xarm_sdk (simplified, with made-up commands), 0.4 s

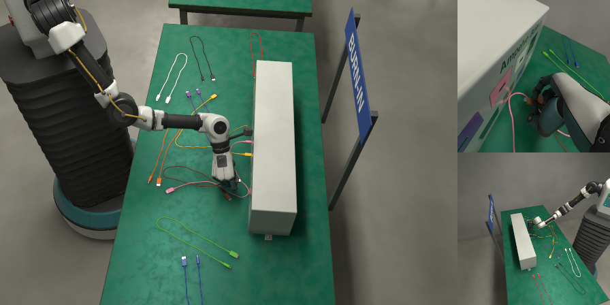R 370 -641 40, 25 -15 -96, -52 -85 0, 0, tips 16 38 105, 22 59 108, 6 45 62, -10 43 55, -22 42 51. Base. Camera -49 -1307 1344, 29 50 -82, 88 -47 3
arm.set_servo_cartesian([370.4, -641.3, 39.8, -179.9, -16.8, -31.3])
arm.set_gripper_position(0)
arm.move_thumb(16.4, 38.1, 104.7)
arm.move_index(21.6, 58.7, 107.8)
arm.move_middle(6.3, 45.4, 62.0)
arm.move_ring(-10.4, 43.3, 55.4)
arm.move_little(-22.0, 41.8, 50.6)
base.move(0.0, 0.0, 0.0)

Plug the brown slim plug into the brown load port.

arm.set_servo_cartesian([373.3, -644.3, 37.9, -180.5, -17.1, -33.1])
arm.move_thumb(19.4, 48.5, 99.5)
arm.move_index(20.3, 47.0, 100.6)
arm.move_middle(6.3, 45.4, 62.1)
arm.move_ring(-10.5, 43.4, 55.3)
arm.move_little(-21.5, 41.8, 50.7)
base.move(-0.1, 0.0, 0.0)
